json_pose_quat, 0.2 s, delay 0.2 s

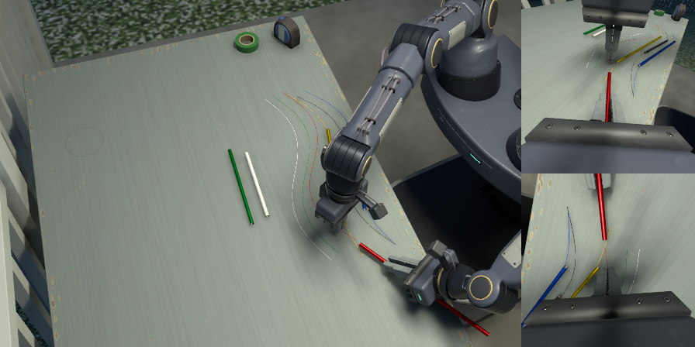R 602 120 26, 0 0 -100, 93 37 0, 1. L 551 248 24, 32 -77 -55, -93 -37 0, 8. Camera 1057 714 1196, -25 -54 -80, -90 44 -2
{"right": {"position": [0.602, 0.120, 0.026], "rotation": [0.000, -0.559, -0.829, -0.002], "gripper": 0.001}, "left": {"position": [0.551, 0.248, 0.024], "rotation": [0.264, 0.729, -0.493, 0.395], "gripper": 0.008}}

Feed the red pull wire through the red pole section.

{"right": {"gripper": 0.005}, "left": {"position": [0.554, 0.234, 0.024], "gripper": 0.006}}
